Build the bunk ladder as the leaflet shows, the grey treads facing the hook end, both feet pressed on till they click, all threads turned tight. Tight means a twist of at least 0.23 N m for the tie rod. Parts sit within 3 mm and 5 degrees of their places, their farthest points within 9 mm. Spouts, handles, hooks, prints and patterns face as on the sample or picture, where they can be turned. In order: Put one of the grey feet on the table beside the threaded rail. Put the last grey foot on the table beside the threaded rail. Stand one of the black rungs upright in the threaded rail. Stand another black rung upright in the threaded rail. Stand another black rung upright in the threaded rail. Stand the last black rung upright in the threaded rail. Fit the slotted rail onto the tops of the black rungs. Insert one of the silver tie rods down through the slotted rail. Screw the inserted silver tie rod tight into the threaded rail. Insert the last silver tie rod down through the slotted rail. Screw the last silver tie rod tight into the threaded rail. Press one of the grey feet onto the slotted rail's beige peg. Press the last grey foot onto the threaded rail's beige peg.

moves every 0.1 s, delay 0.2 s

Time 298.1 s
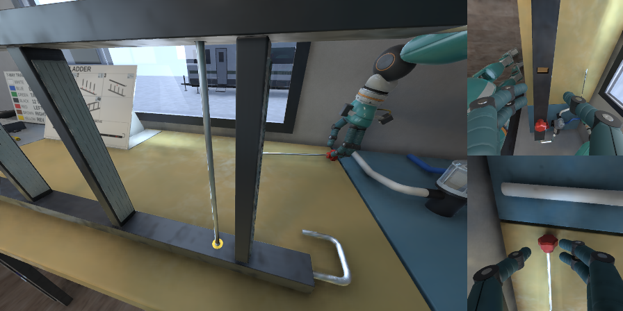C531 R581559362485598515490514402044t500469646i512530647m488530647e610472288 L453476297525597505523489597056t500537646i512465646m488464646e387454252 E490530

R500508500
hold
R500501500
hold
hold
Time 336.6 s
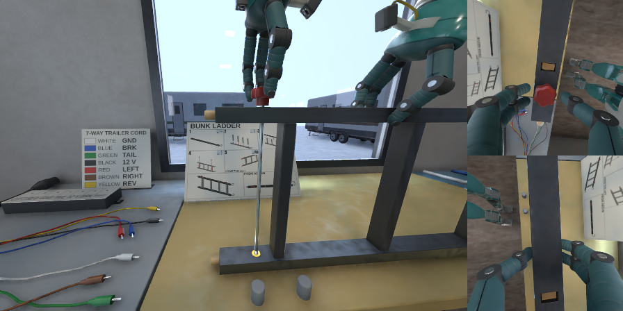C515 R564500321475596509491488599036t500475645i512528646m488527646e625456258 L510492317498600501537502407046t500532645i512469647m488469647e445434281 E500514

L500500499500445499500e502490494
L500499500500445499500
L500499499500445500500
L500500499500449500500e506489493
L500500500500468500500
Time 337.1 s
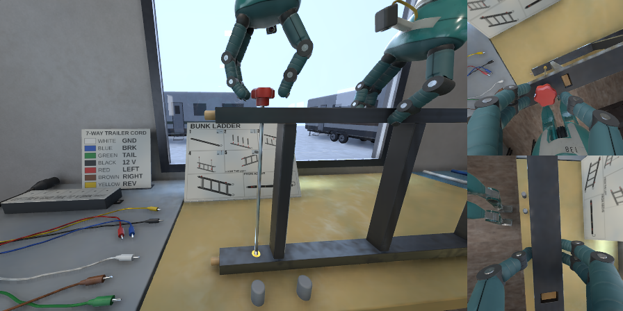C515 R564501321475596509491488599036t500475645i512528646m488527646e625456258 L510492317498600501599502484046t500532645i512469647m488469647e447429278 E500514

hold
hold
hold
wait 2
L500499499
hold
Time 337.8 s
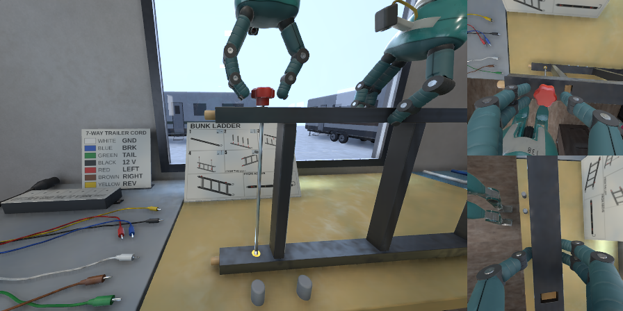C515 R564500321475596509491488599036t500475645i512528646m488527646e625456258 L510491317498600501599502512046t500532645i512469647m488469647e448427276 E500514

hold
L499500499
hold
Lt500496500i500505500m500505500
L500500500500501500500
L500501500500502500500t500496500i500506500m500505500
L500501500500503500500t500496500i500506500m500505500
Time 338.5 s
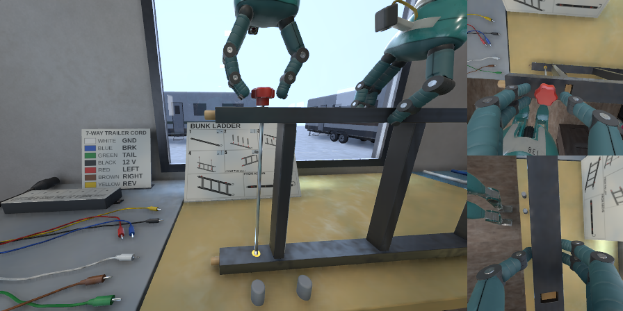C515 R564500321475596509491488599036t500475645i512528646m488527646e625456258 L510491317498600501599502512040t500530645i512472647m488472647e448427276 E500514

L500500499500504500500t500496500i500506500m500505500
L500500499500504500500t500496500i500506500m500505500
L500500499500503500500t500501500i500506500m500505500
L499500500500503500500i500506500m500505500
L499500500500507500500i500501500m500505500
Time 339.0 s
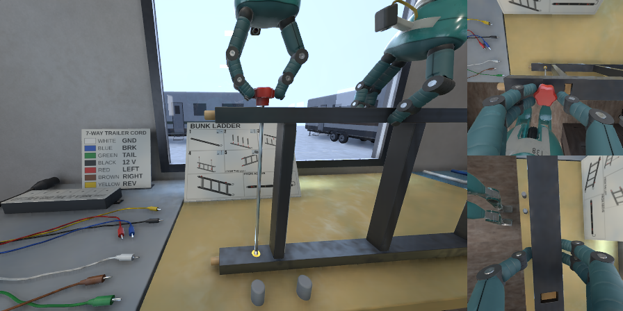C515 R564501321475596509491488599036t500475645i512528646m488527646e625456258 L510492317498600501600502506031t500526645i512479647m488478647e448427277 E500514

L500500500500524500500m500505500
L500500499500543500500m500505500
L500499500500551500500t500497499i500505498m500502499e496508505
L500499500500553500500t500492498i500509497m500505497
L501499500500553500500t500488497i500513496m500508496
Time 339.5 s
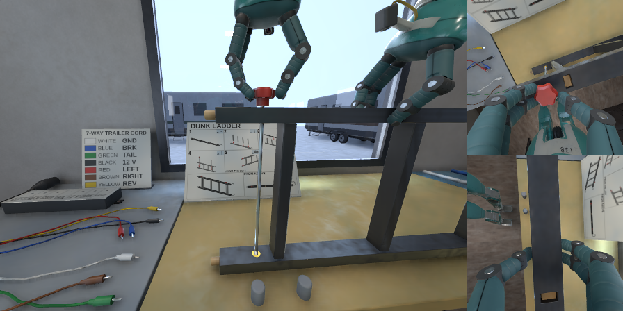C515 R564500321475596509491488599036t500475645i512528646m488527646e625456258 L510492316498600501588502452029t500528645i512480647m488484647e446430279 E500514

L501499500500553500500t500489497i500513496m500509497e498508504
L501499500500553500500t500490497i500513496m500509497
L501499499500553500500t500490497
L501499499500553500500e499508504
L501499499500554501500
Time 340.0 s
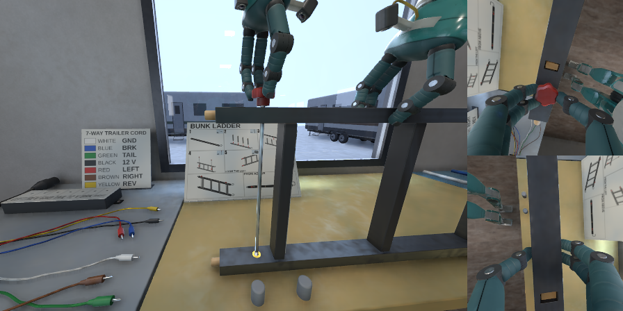C515 R564501321475596509491488599036t500474645i512528646m488527646e625456258 L510492317498600501518501402024t500524645i512482647m488485646e445435281 E500514

L500499499500554501500
L500499498500553500500e498507503
L499499498500553500500
L499499499500553501500
L499499499500553501500e500506503
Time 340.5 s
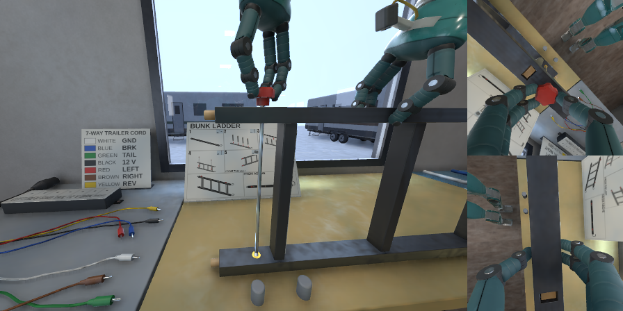C515 R564501320475596509490488599036t500474645i512527646m488527646e625456258 L510492317499600501420500440023t500524645i512481647m488485646e444440284 E500514

L498499500500553501500
L498499500500553501500
L497499500500553501500e499505501
L497499500500553501500
L497499500500553501500
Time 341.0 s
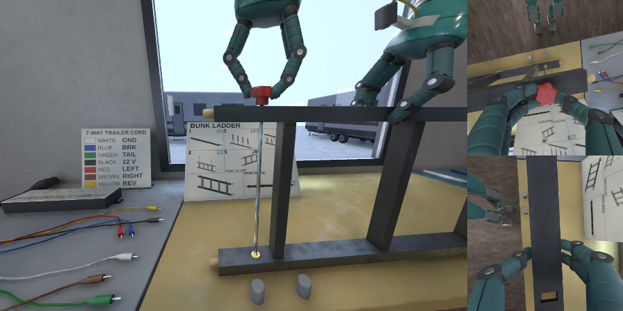C515 R563500321474596509490488599036t500474645i512527646m488527646e625456258 L511492316499600501406498534023t500524645i512481647m488485646e444444285 E500514

L497499500500553501500e499505502
L497499500500553501500
L497499500501553501500
L497499501501553501500e499503501
L497499501500553501500
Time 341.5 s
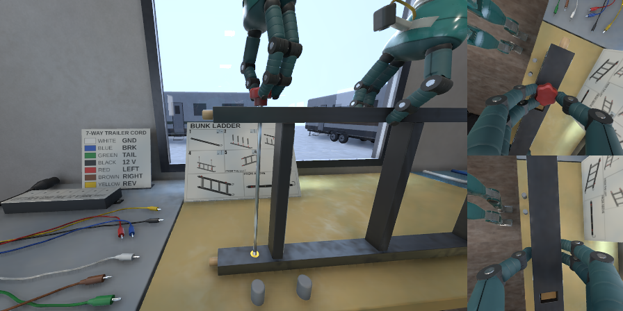C515 R563500321474596509490488599036t500474645i512528646m488527646e624456258 L511492316499600501477499597023t500524645i512481647m488485646e444448287 E500514

L497498501500553501500
L498498501501553501500e499502500
L498499500501549500500t500492498i500510497m500506499
L498498500500531500500t500497499i500503499m500502499
Lt500501500i500499500m500499500
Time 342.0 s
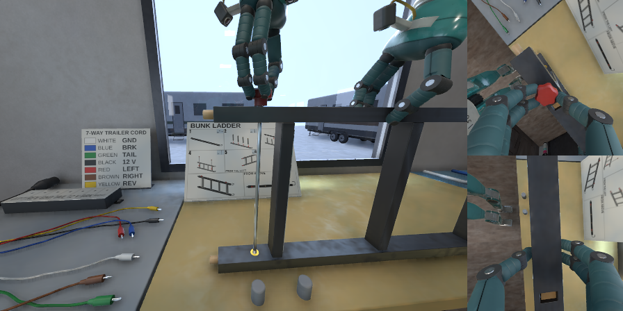C515 R563500321474596509491488599036t500474645i512528646m488527646e625456258 L511492316499600501568500573024t500524645i512482647m488485646e444450287 E500514

L499499501t500502500i500497500m500497500
L499499501501500500500t500503500i500496500m500496500
Lt500503500i500495500m500495500
Lt500509500i500489500m500485500
Lt500507500m500484499
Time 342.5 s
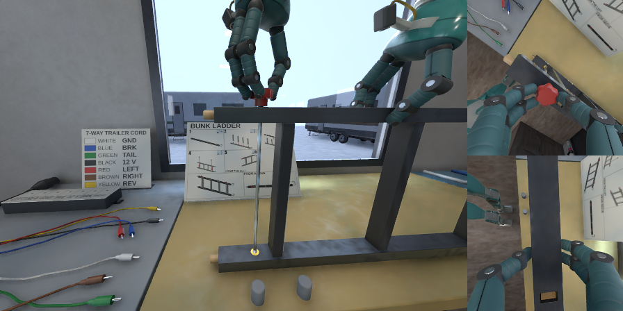C515 R563500321474596509491488599036t500474645i512528646m488527646e625456258 L510492317499600501575500566031t500528645i512478647m488481646e444450287 E500514

Lt500503500i500493499m500488500
Lt500499500m500496500
L501500499500496500500m500501500
L501500499500477500500m500502500
L500500499500456500500
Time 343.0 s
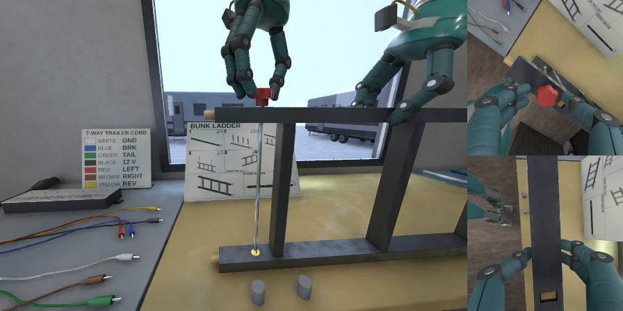C515 R564500321475596509491488599036t500474645i512528646m488527646e625456258 L510492317499600501574500568047t500533645i512469646m488468646e444450287 E500514

L500499500500447500500e499493498
L500499500500445499500
L500499499500445499500
L500500499500445500500e500494498
L500500500500445500500
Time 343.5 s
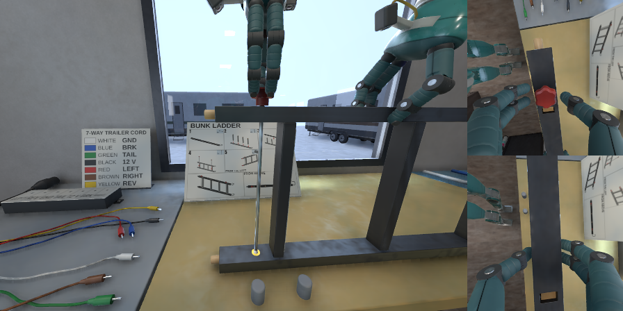C515 R564500321475596509491488599036t500474645i512528646m488527646e625456258 L510491317499600501489498599046t500532645i512469646m488469646e444448287 E500514

L501499500500445499500
L500499499500445499500e500494498
L500500499500445499500
L500500499500445499500e500491497
L500500500499445500500
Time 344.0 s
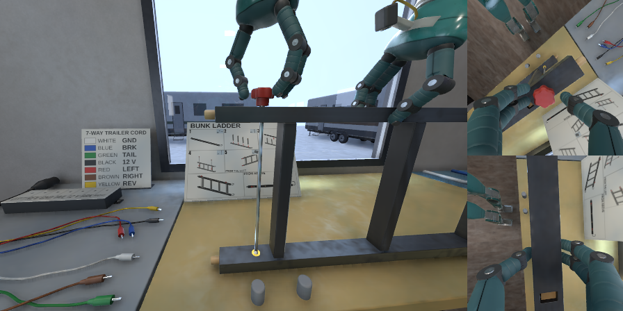C515 R564500321475596509491488599036t500474645i512528646m488527646e625456258 L510492316499600502409498542046t500532645i512469646m488469646e443445285 E500514

L500499500500445500500
L500500500500445499500e500492497
L500500499500445499500
L500499499500445499500
L500500499500445500500e501491496
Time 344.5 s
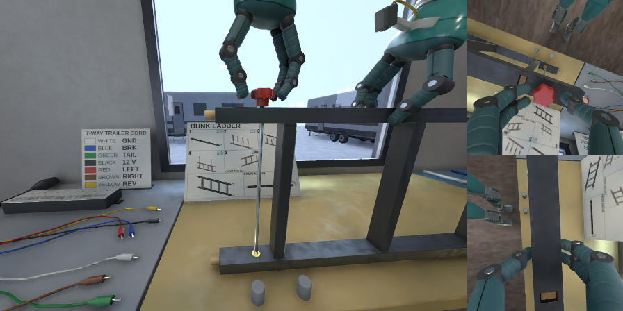C515 R564501321475596509491488599036t500474645i512528646m488527646e625456258 L510492317498600501418499443046t500532645i512469646m488469646e444441284 E500514

L500500500500445500500
L500499500500445499500
L500500500500445499500e501490495
L500500499500445499500
L501499499500445500500
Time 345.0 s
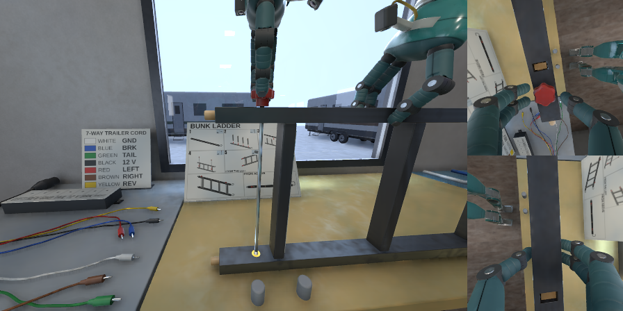C515 R564501321475596509491488599036t500474645i512528646m488527646e625456258 L510492317498600501507501400046t500532645i512469646m488469646e444436282 E500514

L500500500500444500500e503490495
L500500500500445499500
L500500499500445499500
L500499499500445500500e503488492
L500500499500445500500
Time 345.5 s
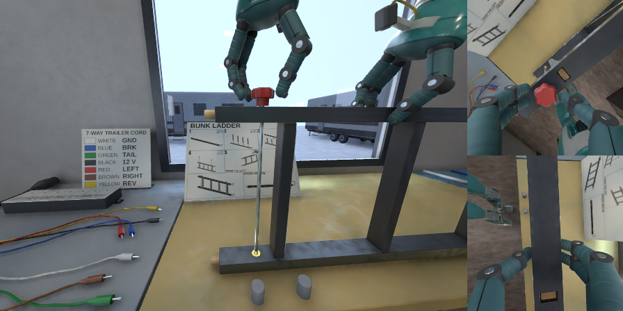C515 R564500321475596509491488599036t500474645i512528646m488527646e625456258 L510491317499600501589502455046t500532645i512469646m488469646e446431279 E500514

L501499500500449499500
L500500500500468500500
L500500500500488500500
hold
hold
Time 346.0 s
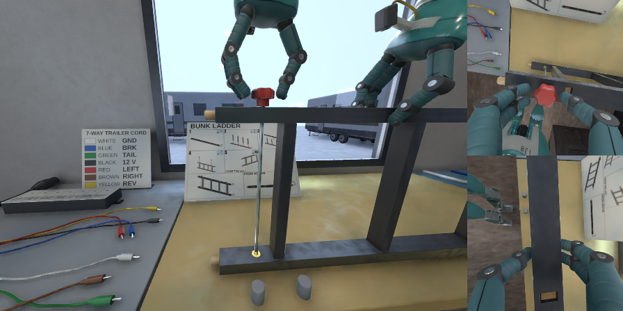C515 R564500321475596509491488599036t500474645i512528646m488527646e625456258 L510492317498600501597501524046t500532645i512469646m488469646e448427277 E500514

L500500500500502500500t500496500i500504500m500503500
L500501500500503500500i500505500m500504500
L500501499500504500500t500496500m500504500
L500500499500504500500t500496500i500505500m500504500
L500499500500504500500t500496500i500504500m500504500
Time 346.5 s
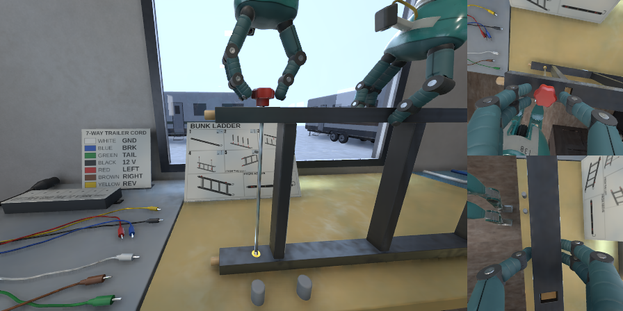C515 R564500321475596509491488599036t500474645i512528646m488527646e625456258 L510492316498600501598501520039t500529645i512473646m488472646e447428277 E500514

L500499500500504500500t500496500i500504500m500504500
L500500499500503500500t500496500i500504500m500504500e501497498
L500500499500507500500t500501500i500504500m500504500
L500500499500525500500i500504500m500504500
L499500500500543501500i500504500m500504500
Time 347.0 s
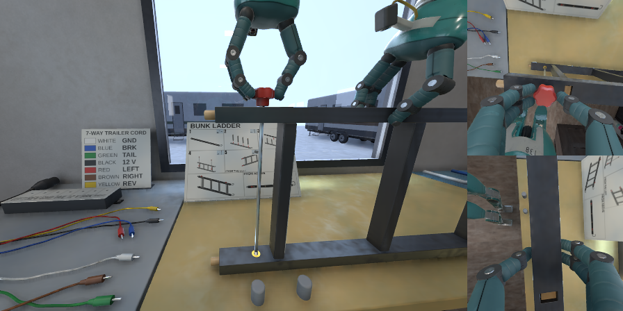C515 R564500321475596509491488599036t500474645i512528646m488527646e625456258 L510492316499600501599501514031t500526646i512478646m488477646e448427277 E500514

L499500501501552500500i500499500m500504500e496509506
L500500500500554500500i500499500m500504500
L500499499500554500500t500497499i500503499m500501499
L500500500500554500500t500492498i500507498m500504498e498509505
L501500500500554500500t500487496i500511497m500508497
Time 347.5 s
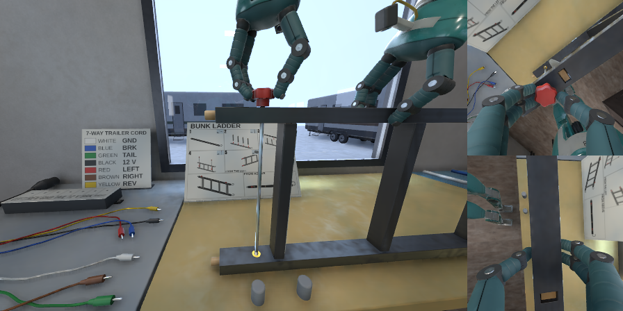C515 R564500321475596509491488599036t500474645i512528646m488527646e625456258 L510492316498600501569502428030t500527645i512478647m488481647e445433280 E500514

L501499500501554501500t500488497i500511497
L501499499500554500500i500512497m500509498e499508504
L501499499500555500500
L500499499500555500500t500491498i500511497m500508498
L500499499500555501500t500489496i500512496e500508504
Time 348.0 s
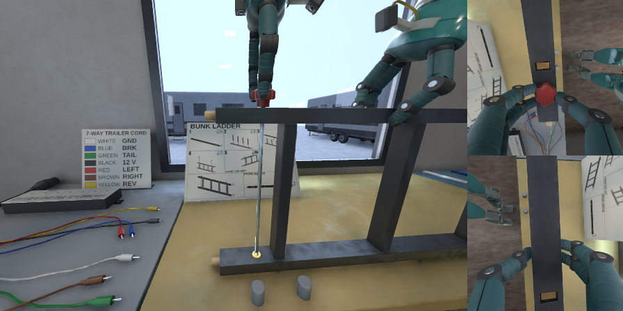C515 R564501321475596509490488599036t500474645i512528646m488527646e625456258 L510492317498600501475501403025t500523645i512480647m488483646e444438282 E500514

L500500499500554501500
L500500499500554501500
L499499499500555501500t500490497m500508497e500506502
L499499499500555501500
L499499499500554500500
